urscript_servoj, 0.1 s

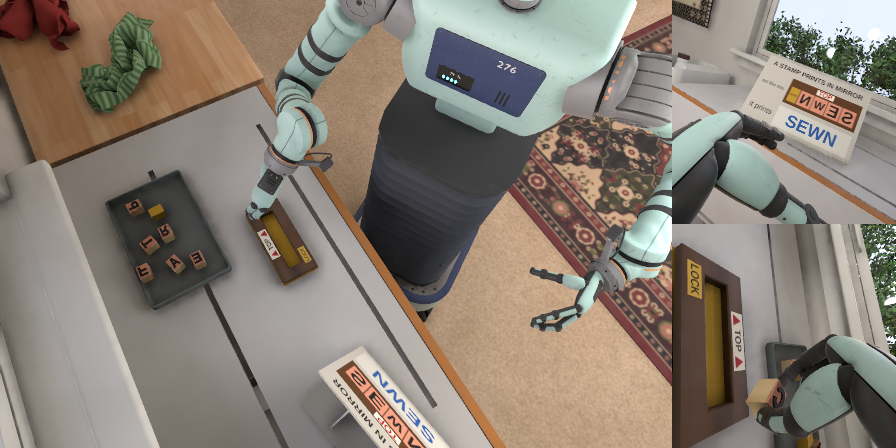R joints 15 28 -12 135 42 -124 54, 427 -273 857, 7 -38 -92, 99 11 4, 14, tips 13 21 104, 13 58 105, 5 37 59. L joints -33 41 11 132 108 -27 17, 329 273 882, 33 -87 -36, -94 -33 -9, 81, tips 13 10 103, 18 -89 104, 3 -89 105. Torso joints 218. Base. Camera 731 44 1673, -39 -18 -90, -50 87 4
servoj([0.2574, 0.4857, -0.2164, 2.3548, 0.7290, -2.1584, 0.9369]) # right
rq_move(210) # right
set_thumb([0.013, 0.021, 0.104]) # right
set_index([0.013, 0.058, 0.105]) # right
set_middle([0.005, 0.037, 0.059]) # right
servoj([-0.5688, 0.7152, 0.1838, 2.2973, 1.8805, -0.4656, 0.3036]) # left
rq_move(0) # left
set_thumb([0.013, 0.010, 0.103]) # left
set_index([0.018, -0.089, 0.104]) # left
set_middle([0.003, -0.089, 0.105]) # left
set_torso([0.218])
set_base([0.000, 0.000, 0.0000])

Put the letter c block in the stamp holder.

servoj([0.2803, 0.3620, -0.2360, 2.3268, 0.6338, -2.3125, 1.0545]) # right
rq_move(221) # right
set_thumb([0.013, 0.023, 0.104]) # right
set_index([0.013, 0.056, 0.104]) # right
servoj([-0.5686, 0.7147, 0.1837, 2.2969, 1.8815, -0.4662, 0.3027]) # left
set_base([0.000, 0.000, 0.0002])
